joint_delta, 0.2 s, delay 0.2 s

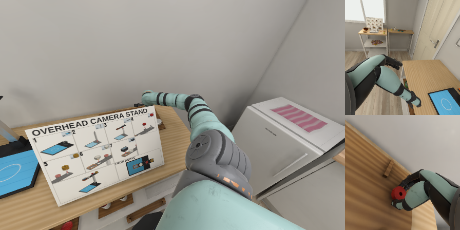R joints 42 73 -47 69 66 -66 87, 538 -586 33, 0 0 -100, 63 -78 0, 30, tips 13 17 104, 18 60 105, 3 59 106. L joints 26 140 6 126 -100 63 -60, 434 301 451, 64 -40 -65, -43 -89 13, 81, tips 13 10 103, 18 -89 104, 3 -89 105. Torso joints 277. Base. Head -60 37. Camera 83 -77 566, 34 -69 -64, -86 -50 8

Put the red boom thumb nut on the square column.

R527591520566609490376485t500511498i500494499m500495499 L502500500500501501498500 B500500500
